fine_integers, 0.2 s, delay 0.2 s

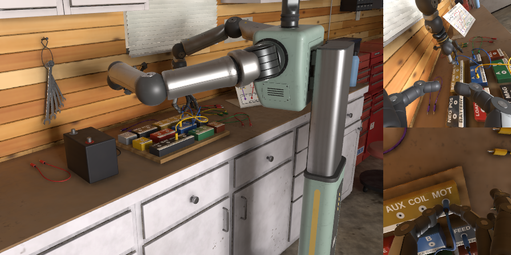R 646 -219 89, -2 -5 -100, -44 -90 5, 9, tips 0 -15 144, 23 78 145, 0 12 146, -23 78 145. L 633 75 278, 9 -94 -32, -85 9 -51, 20, tips 0 20 129, 23 -103 129, 0 -18 131, -23 -102 129. Base. Camera -343 1382 658, 48 -81 -33, -87 -50 -2
64640,-21882,8858,30131,-6938,-214,930,0,-1548,14444,2303,7761,14523,0,1152,14638,-2303,7753,14494,63310,7545,27762,11432,-18816,14268,1993,0,1970,12909,2303,-10275,12882,0,-1792,13099,-2303,-10240,12913,0,0,0

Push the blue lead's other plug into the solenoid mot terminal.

65626,-22432,10202,30132,-6943,-208,2321,0,-2413,14454,2303,9061,13823,0,2045,14613,-2303,8953,13894,63280,7547,27794,11434,-18828,14266,1995,0,1998,12914,2303,-10282,12873,0,-1865,13096,-2303,-10231,12973,0,4,-4
